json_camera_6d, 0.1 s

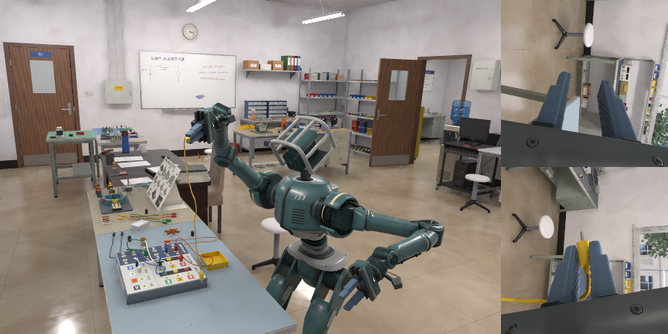R -190 -93 1180, -40 48 -78, -6 -86 -50, 12. L 273 382 1067, -72 47 -51, -41 -88 -24, 30. Base. Camera 846, 2 -97 -23
{"right": {"position": [-0.190, -0.093, 1.180], "rotation": [0.914, 0.156, -0.374, -0.058, -0.863, -0.502], "gripper": 0.012}, "left": {"position": [0.273, 0.382, 1.067], "rotation": [0.563, -0.036, -0.825, -0.406, -0.882, -0.239], "gripper": 0.030}, "base": [0.000, 0.000, 0.000]}

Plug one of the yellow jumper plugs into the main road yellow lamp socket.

{"right": {"position": [-0.190, -0.093, 1.180], "rotation": [0.914, 0.156, -0.374, -0.058, -0.863, -0.502], "gripper": 0.000}, "left": {"position": [0.273, 0.382, 1.067], "rotation": [0.563, -0.036, -0.825, -0.406, -0.882, -0.239], "gripper": 0.030}, "base": [0.000, 0.000, 0.000]}
